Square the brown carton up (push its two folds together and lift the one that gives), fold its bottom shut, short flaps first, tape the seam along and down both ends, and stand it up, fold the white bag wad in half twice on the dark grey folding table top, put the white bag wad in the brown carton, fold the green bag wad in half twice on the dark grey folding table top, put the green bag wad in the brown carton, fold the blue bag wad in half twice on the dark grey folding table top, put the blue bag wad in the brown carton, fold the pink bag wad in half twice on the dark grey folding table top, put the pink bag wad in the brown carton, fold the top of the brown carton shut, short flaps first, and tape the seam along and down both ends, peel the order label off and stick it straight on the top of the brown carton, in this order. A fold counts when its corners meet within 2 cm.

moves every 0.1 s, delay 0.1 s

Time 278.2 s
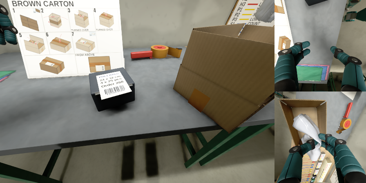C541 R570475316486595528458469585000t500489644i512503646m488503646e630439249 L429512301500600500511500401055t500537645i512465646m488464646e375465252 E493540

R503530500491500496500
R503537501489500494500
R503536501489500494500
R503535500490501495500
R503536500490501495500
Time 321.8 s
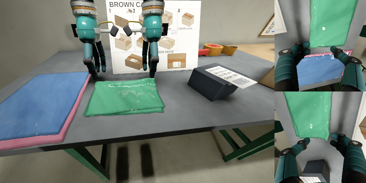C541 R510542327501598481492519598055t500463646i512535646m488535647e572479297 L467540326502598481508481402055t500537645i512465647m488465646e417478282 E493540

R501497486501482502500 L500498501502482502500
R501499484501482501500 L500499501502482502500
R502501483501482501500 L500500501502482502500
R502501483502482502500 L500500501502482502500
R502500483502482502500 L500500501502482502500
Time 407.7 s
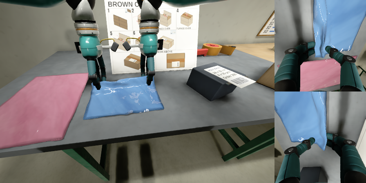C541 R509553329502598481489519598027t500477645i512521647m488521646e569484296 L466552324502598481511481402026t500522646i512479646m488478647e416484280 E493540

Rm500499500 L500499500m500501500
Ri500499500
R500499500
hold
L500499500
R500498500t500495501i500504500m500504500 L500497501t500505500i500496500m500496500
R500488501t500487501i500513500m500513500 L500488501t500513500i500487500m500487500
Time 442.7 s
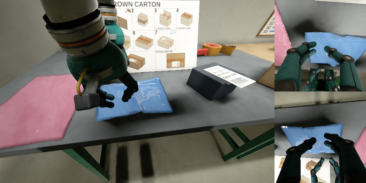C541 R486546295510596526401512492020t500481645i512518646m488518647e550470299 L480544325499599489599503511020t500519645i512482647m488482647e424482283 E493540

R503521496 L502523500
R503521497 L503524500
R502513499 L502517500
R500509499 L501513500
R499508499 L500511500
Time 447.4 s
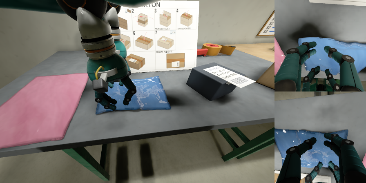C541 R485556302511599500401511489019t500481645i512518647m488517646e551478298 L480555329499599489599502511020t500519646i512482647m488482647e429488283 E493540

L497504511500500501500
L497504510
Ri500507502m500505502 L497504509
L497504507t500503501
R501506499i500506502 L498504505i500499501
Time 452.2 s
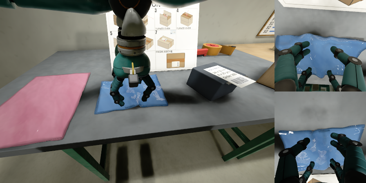C541 R496556306499600500401499489055t500463645i512535647m488536646e569479298 L494555331499600500599501511055t500537645i512464647m488464647e438488284 E493540

L500505500
Rt500505500i500495500m500496500 Lt500495500i500505500m500505500
Rt500505500i500495500m500496500 Lt500496500i500505500m500505500
Rm500496500 L499504500t500496500i500505500m500505500
R501503500t500505500i500495500 Lt500496500i500505500m500505500
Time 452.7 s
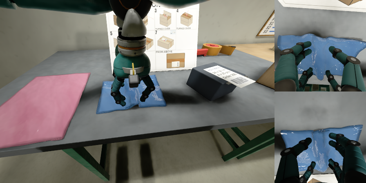C541 R495557306498600500401498489044t500469645i512530646m488531646e569479298 L494555331499600500599501511045t500532645i512469646m488469646e438488284 E493540

Rm500496500 Lt500496500i500505500m500504500
Rt500504500i500496500 Lt500496500m500504500
Rt500504501i500496501m500497501 Lt500496500i500504500m500504500
Rt500504501i500496501m500497501 Lt500496500i500504500m500504500
Rt500504500i500496500m500497501 Lt500496500i500504500m500504500
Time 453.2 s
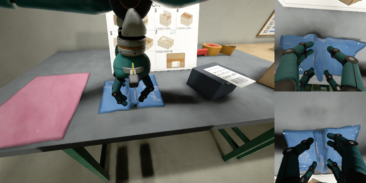C541 R496556305498600500401498489035t500474645i512526646m488526646e569479298 L494555331499600500599501511036t500527645i512474646m488474646e438488284 E493540

R501504501t500505500i500495500m500496500 Lt500496501i500504501m500504501
Rt500506500i500495500m500495500 Lt500496501i500504501m500504501
Ri500495500 Lt500496500i500504500m500504500
Rt500505500i500495500m500496500 Lt500495500i500505500m500505500
Rt500505500i500496500m500496500 Lt500495500i500505500m500505500
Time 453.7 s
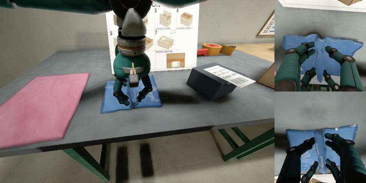C541 R496556306498600500401498489020t500482645i512519646m488520646e569479298 L494555331499600500599501511024t500521645i512480647m488480647e438488284 E493540

Rt500505500i500496500 Lt500496500i500504500m500504500
Rt500505500i500496500m500496500 L499505500t500496500i500504500m500504500
Rt500504500i500496500 Lt500496500i500504500m500504500
Rt500504500i500496500m500496500 Lt500496500i500504500m500504500
Rt500504500i500496500 Lt500496501i500504501m500504501
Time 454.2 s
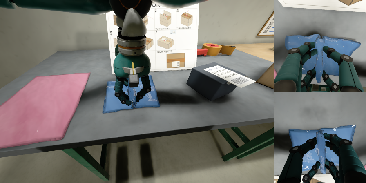C541 R496556306499600500401499489009t500488645i512513646m488516646e569479298 L494555331499600500599501511011t500515645i512486646m488486646e438488284 E493540

Rt500505500i500496500m500496500 Lt500496501i500504501m500504501
Rt500505500i500496500 Lt500496500i500504500m500504500
Rt500499500i500495500m500496500 Lt500494500i500505500m500505500
R501505500499500500500t500499500i500495500m500495500 Lt500499500i500506500m500506500
R501504500i500494499 L499505499m500501500
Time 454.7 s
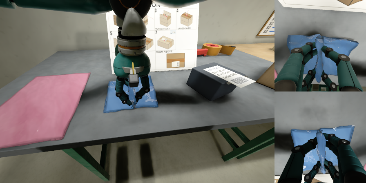C541 R495556306498600500401498489004t500490646i512510647m488513647e569479298 L494555331499600500599501511003t500511647i512490647m488490647e438488284 E493540

Ri500494500m500495500 Lt500492497i500506498m500505498
Ri500494500m500495500 L500505500t500481491i500512494m500512494
Ri500499500m500494500 Lt500473485i500519490m500519490
Ri500500499m500494499 Lt500471483i500521489m500522489
Rt500503499i500497499m500498499
R502504500t500512495i500489496m500491496 Lm500521490
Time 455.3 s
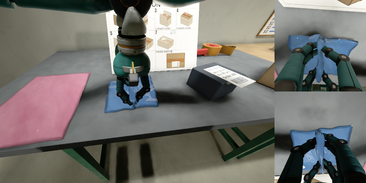C541 R495556306498600500401498489003t500488646i512508647m488509647e569479298 L494555331499600500599501511001t500510646i512492647m488492646e438488284 E493540

Rt500522489i500482492m500484492
Rt500527484i500477488m500479489 L499505500
hold
hold
Ri500479489
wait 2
R500498500 L499499500500500500500
R500492500500500499500 L499493500
R500487500 L500487500
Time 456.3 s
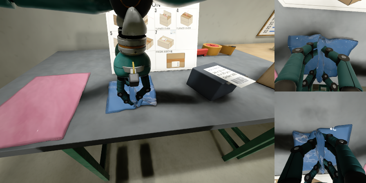C541 R496556306499600500401498489000t500490645i512505647m488508646e569478298 L494555331499600500599501511001t500510646i512492647m488492646e438487284 E493540

R501484500500500498500 L501483500500500499500
R504481500500500496500 L504481500500500496500
R506477500501500494500 L506478501500500494500
R508475500501500493500 L507476501500500493500
R508475500500500493500 L509475501501500493500
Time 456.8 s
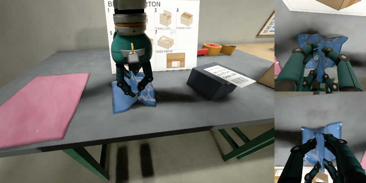C541 R497546306504600501401504489000t500490645i512505647m488508646e569472299 L495545331504600501599496511001t500510646i512492647m488492646e435484284 E493540

R509476501500500493500 L509476502501500493500
R510478501501500493500 L510478502501500493500
R511483501501500490500 L511484502501500491500
R511488501501501488500 L511489502501500488500e490501498
R511492501501501487500 L511493502501500487500
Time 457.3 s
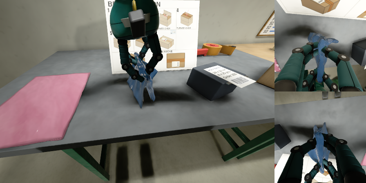C541 R502534306516599502402516489000t500490645i512505647m488508646e567463299 L500533332516599502598484511001t500510646i512492647m488492646e432481285 E493540

R511492501501500487500 L512493502502500487500
R513493501501500486500e485489500 L513494501502500487500
R512493501502500487500e485485499 L512493502501500487500
R507496501e491489499 L507496502501500492500
R502499500500500497500
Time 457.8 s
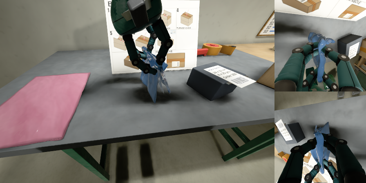C541 R510529307542591505410542490000t500490645i512505647m488508646e559457299 L508528332541591504591459510000t500510646i512493647m488493646e427485283 E493540

L501502500
hold
hold
hold
hold
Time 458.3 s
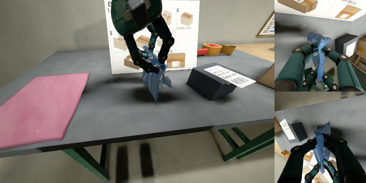C541 R511528307544590505411544490000t500490645i512505647m488508646e558456299 L509527333543590505590457509000t500510646i512493647m488493646e427485283 E493540

hold
hold
hold
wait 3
R499508499 L499508500500500499500
R497516499500500499500 L496515499500500498500
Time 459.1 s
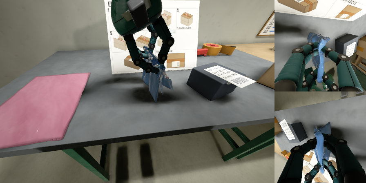C541 R511529307544590505411544490000t500490645i512505647m488508646e558456299 L509528333543590505590457509000t500510646i512493647m488493646e427485283 E493540

R493518499 L492518499
R489514499501500499500 L489514500
R486512498 L486512498
R483511497 L483511497
R481512497500500501500 L481512497
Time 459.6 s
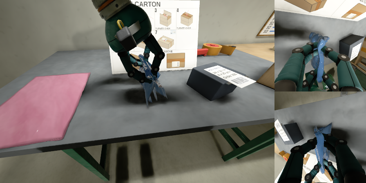C541 R506536307545589505411546490000t500490645i512505647m488508646e552462299 L504535332545589505589455509000t500510646i512493647m488493646e422490280 E493540

R480513498500500503500 L481513498499500502500
R481514498500500504500 L480515498499500504500
R481515498499500504500 L481515498499500504500
R482515498499500505500 L482515497499500505500
R483514498500500506500 L483514498499500506500
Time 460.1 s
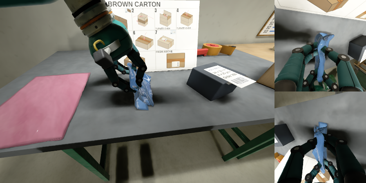C541 R496544305541591504409541490000t500490645i512505647m488508646e544468298 L494542331541591504591459510000t500510646i512493647m488493646e416493277 E493540

R484512498500500507500 L485512498500500506500
R486511498499500506500 L485511498499500506500
R487509498499499505500 L487509498499500506500
R489507499500499505500 L489507499500500505500
R490506499500500505500e498501499 L490506499500500504500e497496500
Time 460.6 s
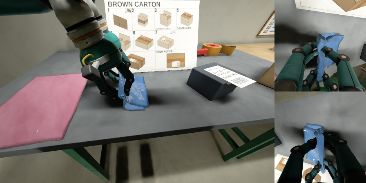C541 R487550304531595503406532489000t500490645i512505647m488508646e541473297 L485549330530595503595469511000t500510646i512492647m488493646e414493276 E493540

R491506499500500504500m500480490 L491506498499500504500t500472484m500519490
R494503499t500517490i500488493m500487493 L494503499t500481490i500512493m500512494
Rt500501497i500504498m500502498 Lt500499497i500497498m500497499
Rt500489500i500515500m500512500 Lt500511499i500487499m500487500
Rt500486501i500517501m500514501 Lt500514500i500486500m500485500
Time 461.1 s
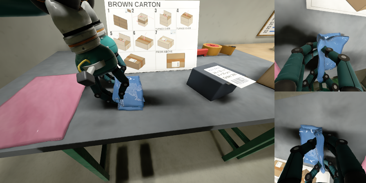C541 R483552304526596503404526489001t500490645i512506646m488509646e540474297 L481551330525597503596474511001t500510645i512491646m488492646e413493276 E493540

Rt500486501i500515501m500513501 Lt500514501i500487501m500487501
Rt500494500i500506500m500506500 Lt500506501i500495501m500494501
Rt500499500m500501500 Lt500501500m500499500
hold
L501499500m500501500
hold
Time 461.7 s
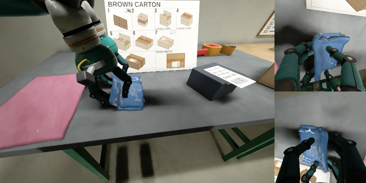C541 R483552304526596503404526489029t500476645i512522646m488522646e540473297 L481551330525597503596474511029t500524645i512477647m488477647e413493276 E493540

L500499500
R500499500
hold
R499497500t500495500i500505500m500505500 L500497500t500504500i500496500m500495500
R498488499t500494500m500506500 L498487501t500506500i500494500m500494500
